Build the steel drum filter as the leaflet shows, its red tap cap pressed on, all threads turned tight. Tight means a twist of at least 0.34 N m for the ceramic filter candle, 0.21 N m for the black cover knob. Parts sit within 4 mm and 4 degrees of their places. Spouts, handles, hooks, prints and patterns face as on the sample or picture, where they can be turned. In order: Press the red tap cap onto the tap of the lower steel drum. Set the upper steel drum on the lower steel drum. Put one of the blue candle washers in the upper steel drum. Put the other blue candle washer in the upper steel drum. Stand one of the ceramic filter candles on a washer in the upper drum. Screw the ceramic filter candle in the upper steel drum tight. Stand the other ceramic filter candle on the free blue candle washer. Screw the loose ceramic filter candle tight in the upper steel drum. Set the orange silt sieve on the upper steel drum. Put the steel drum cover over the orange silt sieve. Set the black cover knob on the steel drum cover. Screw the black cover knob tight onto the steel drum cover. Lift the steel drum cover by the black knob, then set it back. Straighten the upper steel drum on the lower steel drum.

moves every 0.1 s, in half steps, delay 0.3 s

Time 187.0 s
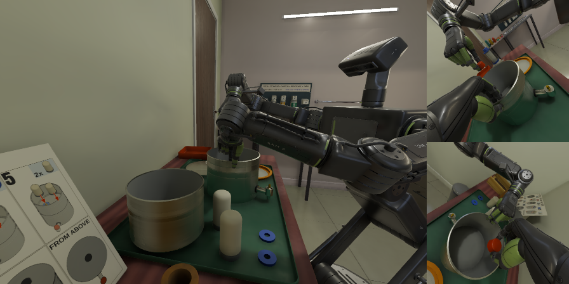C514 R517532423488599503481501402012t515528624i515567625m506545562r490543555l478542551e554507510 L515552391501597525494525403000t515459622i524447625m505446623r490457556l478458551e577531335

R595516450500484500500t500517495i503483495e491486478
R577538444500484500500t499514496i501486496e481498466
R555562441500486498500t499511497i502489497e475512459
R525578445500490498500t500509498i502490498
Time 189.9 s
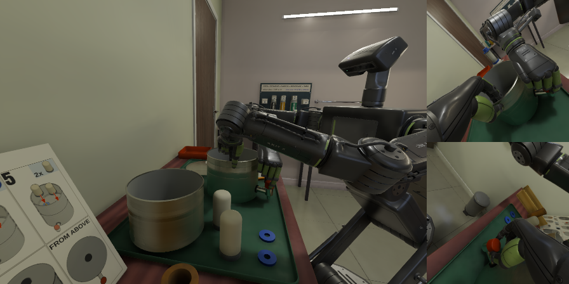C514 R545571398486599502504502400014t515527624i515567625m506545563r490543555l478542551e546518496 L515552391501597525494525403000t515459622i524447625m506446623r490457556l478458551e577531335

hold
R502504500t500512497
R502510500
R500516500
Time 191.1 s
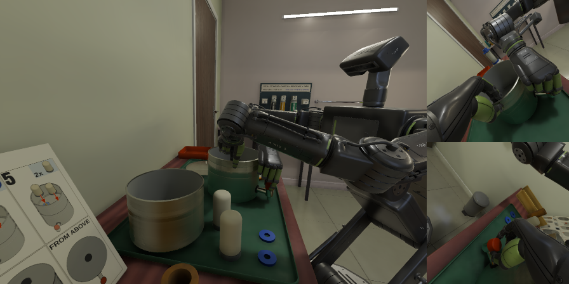C514 R545572397485599501503501400012t515529623i518566625m506545563r490543555l478542551e545520496 L516552391501597525494525403000t515459622i524447625m507446623r490457556l478458551e577531335

R500516506t505535484i506465484
R502508504t505532486i505467485
R502502504t505530487i505469487
R502498504t504529488i504470488
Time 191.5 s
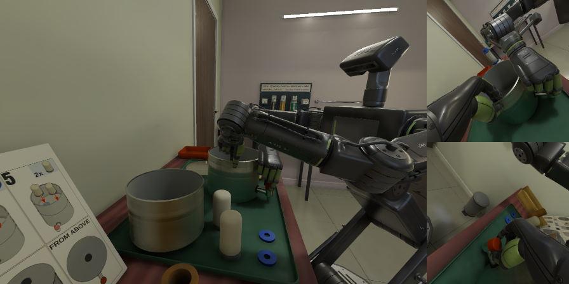C514 R545573397485599501504501400011t514530623i516566624m506545563r490543555l478542551e545520496 L516552391501597525494525403000t515459622i524447625m507446623r490457556l478458551e577531335

R502498502t504528489i504472489
Rt503527490i504473490
Rt505526490
Rt509531488i499468486
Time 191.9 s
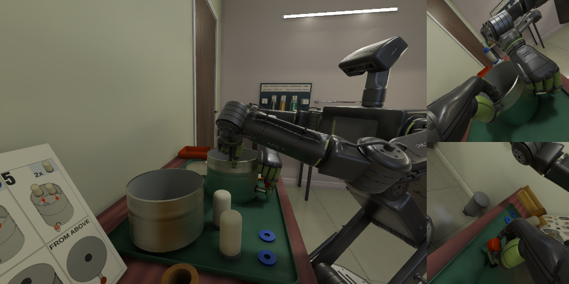C514 R545571398486599501503502400011t514529623i517566625m506545563r490543555l478542551e546519496 L515552391501597525494525403000t515459622i524447625m507446623r490457556l478458551e577531336

R502500500t506529489i505471489
R502494500t504526490i505473490
R504490500t503525491i502475491
R504490500t506526491i498473489
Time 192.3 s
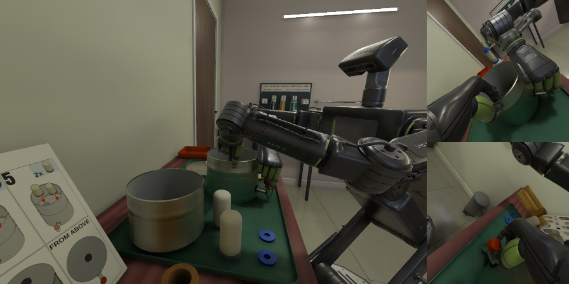C514 R545571398486599502504502400011t515529624i515566625m506545563r490543555l478542551e545519496 L515552391501597525495525403000t515459622i524447625m507446623r490457556l478458551e577531335

Rt506524492i500475490
Rt504516496i502483495m500500499
Rt502509498i502490498
Rt500509498i501491498
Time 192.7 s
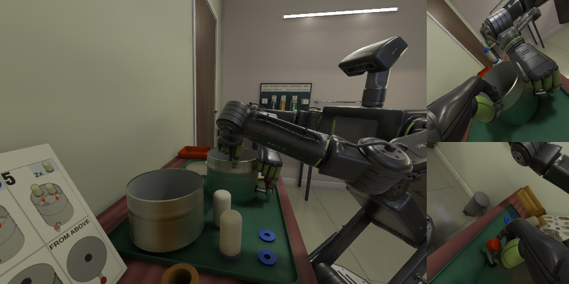C514 R545570398486599502504502400011t515529624i515566625m506545563r490543555l478542551e546519496 L515552391501597525495525403000t515459622i524447625m507446623r490457556l478458551e577531335

R502500498
R502502498
R502502500
R502502500t500508498i501492498
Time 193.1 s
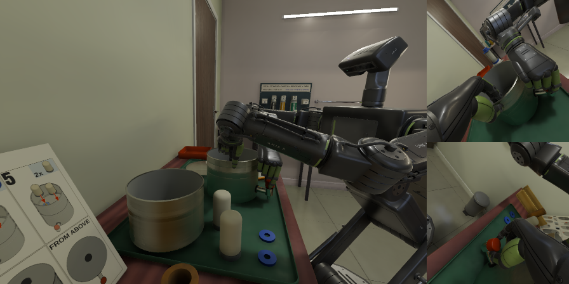C514 R545570398486599502504502400013t516528624i515567625m506545562r490543555l478542551e546518496 L515552391501597525495525403000t515459622i524447625m507446623r490457556l478458551e577531335

Rt500503499i500497499
Rt500499500i500501500
Rt500497500i500503500
Rt500495500i500505500
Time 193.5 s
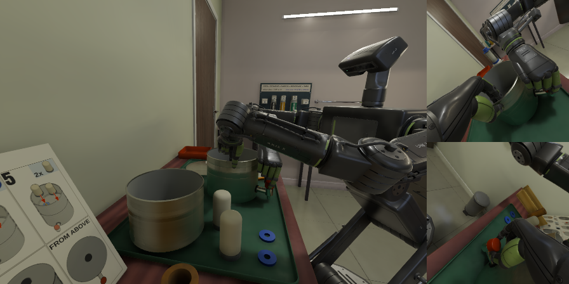C514 R545571398486599502504502400013t516528624i515567625m506545562r490543555l478542551e546519496 L515552391501597525495525403000t515459622i524447625m507446623r490457556l478458551e577531335

Rt500491500i501508500m500499505r500498504l500498504
Rt499494500i500504500m500499506r500499503l500499503
Rm500500506r500498507l501498506
Rt500499500m500500506r500499504l501500503
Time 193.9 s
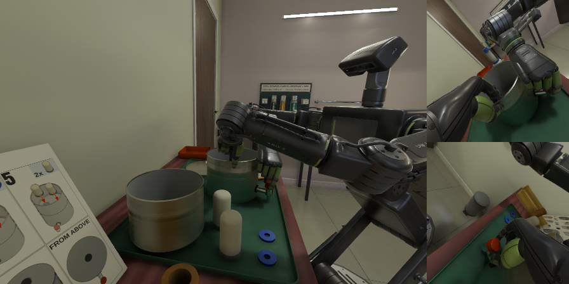C514 R545571398486599502504502400020t516524624i515572625m506545562r490543556l478542551e546519496 L515552391501597525495525403000t515459622i524447625m507446623r490457556l478458551e577531335

Rm500500505l500500503
Rm500499505r500500502l500500502
R504498500r500500502
R504498498r500500502
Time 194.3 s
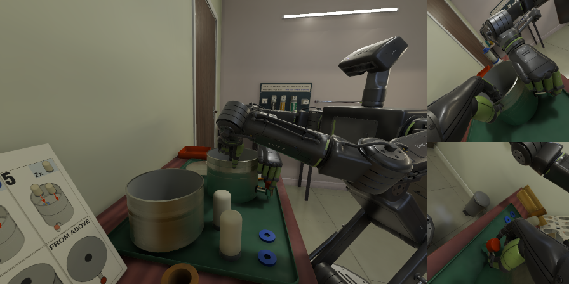C514 R545571398486599502504502400026t515519624i515575625m506544570r490540562l478540557e546519496 L515552391501597525495525403000t515459622i524447625m507446623r490457556l478458551e577531335

R504498498498500498500r500500502l501500501
R506498498r500500502 Lt505467482m498517489
R506498498498500498500
Rl500499501
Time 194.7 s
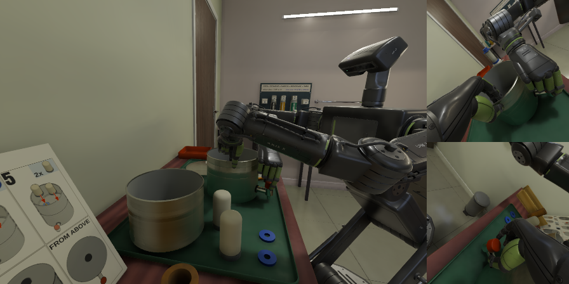C514 R545571397486599502504502400025t515519624i515575625m506543574r490540564l478540558e546519496 L515552391501597525495525403000t515459622i524447625m507446623r490457556l478458551e577531335

hold
hold
R504498498500500502500
R504496498500500506500
R506496498500500510500
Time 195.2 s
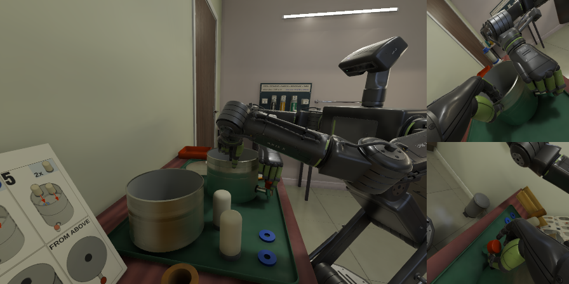C514 R546571397488599500504501400025t515519624i515575625m506543574r490540566l478539560e546519496 L515552391501597525495525403000t515459622i524447625m507446623r490457556l478458551e577531335

R506498498500500512500
R506498498500500510500
R504496498498500508500
Re502490500
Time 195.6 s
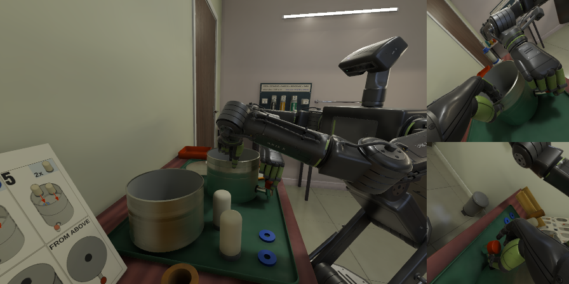C514 R546571397483598500503501400025t515519624i515575625m506543574r490540566l478539560e546519496 L515552391501597525495525403000t515459622i524447625m507446623r490457556l478458551e577531335

R502498500500500502500
hold
Rt500506500i500494500
Rt500504500i501497500
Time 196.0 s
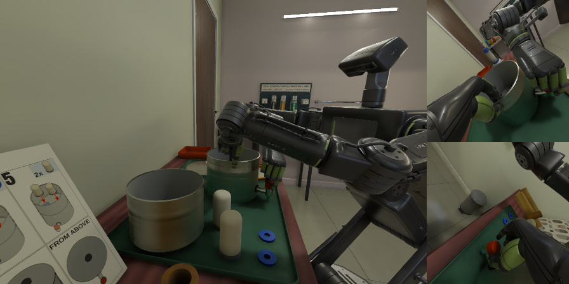C514 R546570397478598500504500400025t515519624i515575625m506543574r490540566l478539560e546518496 L515552391501597525495525403000t515459622i524447625m507446623r490457556l478458551e577531335

Rt501518496i502483496m500500498r500500498l501501498
Rt500499500i500495500m499500500r500499500l501500500
Ri499501501m500500501r500500501
Rt501514497i502488497m500500499r500500499l500500499
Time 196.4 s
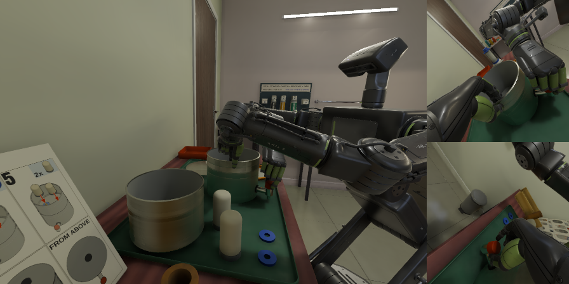C514 R546570397478597500504501400020t515522624i515571625m507543574r490540566l478539560e546517496 L515552391501597525495525403000t515459622i524447625m507446623r490457556l478458551e577532335

Rt503534489i505470488m500500497r500500497l500500497
Rt505543481i507461480r500500497
Rm500500497r500500497l501500497
Rt505542480i508462480m500500497r500500497
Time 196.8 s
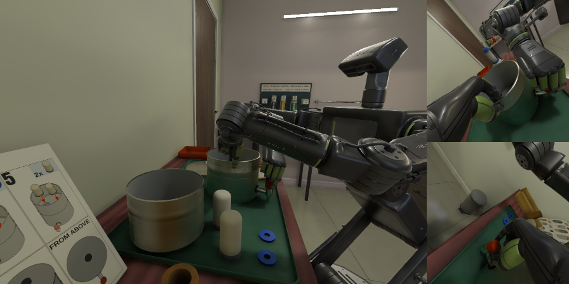C514 R546570397478598500504501400015t515525624i516566625m506543573r490540565l479539559e546517496 L515552391501597525495525403000t515459622i524447625m507446623r490457556l478458551e577532335

R502498498t505541481m500500497l501501498
Rt505538483i507464483m500500497r500500497l500501498
Rt504535486i506467486m500500497l500500498
Rt503532488i505471488m500500497r500501497l500500498
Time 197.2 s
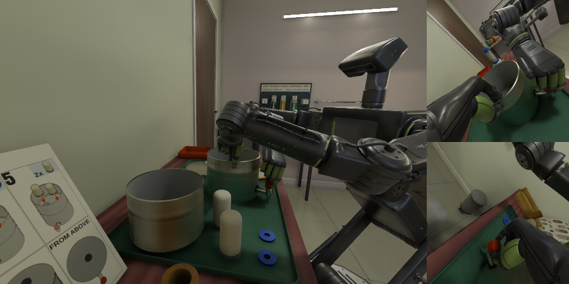C514 R546570397478598500504501400013t515527624i515566624m506543569r490540561l479539555e546517496 L515552391501597525495525403000t515459622i524447625m507446623r490457556l478458551e577532335

Rt503529490i505473490m500500497l500501498
Rt503526491i503475491m500501498
Ri500476491m500501498r500501499l500501499
R504494500t508527491i499474489m500501499l500501499
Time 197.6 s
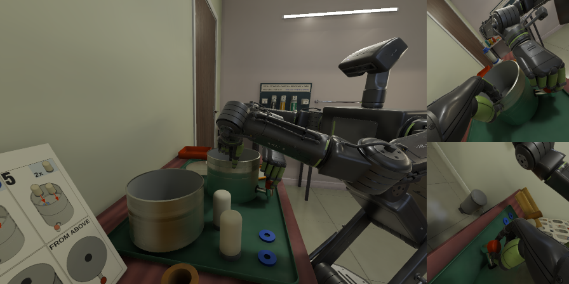C514 R546570397478598500504501400013t514526624i518566625m506543565r490540558l479540553e546517496 L515552391501597525495525403000t515459622i524447625m507446623r490457556l478458551e577532335

R502490500t507526491i503475490m500501499r500501499
R502484498i503476491r499501499
R502480498t503525492i504478492r499501499
R502482500
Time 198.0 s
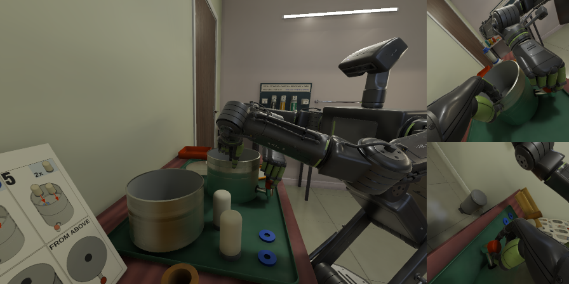C514 R546570397478597500504501400014t515526624i515566625m506545563r490541557l478541551e546517496 L515552391501597525495525403000t515459622i524447625m507446623r490457556l478458551e577532335

R502484500i504477492r500501499
hold
Rt502526491i503476491
Rt503528490i502474489
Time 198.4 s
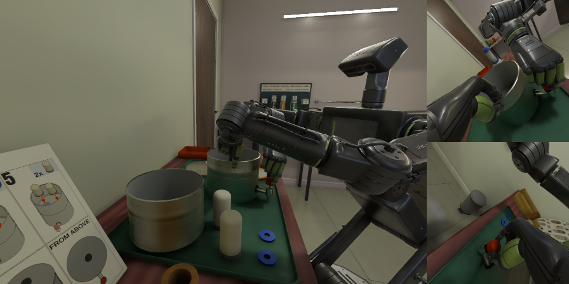C514 R546566397478598500504501400015t517526624i516566625m506545563r490542556l478542551e546515496 L515552391501597525495525403000t515459622i524447625m507446623r490457556l478458551e577532335

Rt503530489i502472488
Rt504531489i504471488
R502502500t504532488i501470487
R500506502t509538483i497464481
